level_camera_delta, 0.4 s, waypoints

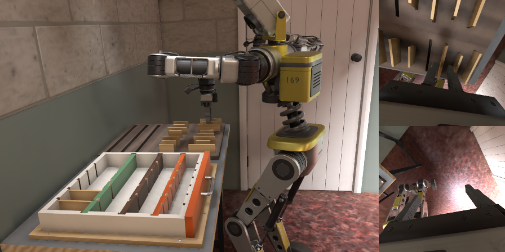R 354 245 1717, 0 100 0, 58 0 82, 110. L 60 398 1371, 0 100 0, 16 0 99, 26. Base. Camera 455, -2 30 95, 100 6 0

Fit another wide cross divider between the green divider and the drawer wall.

R500500500 L500533500500500500500 B500500500
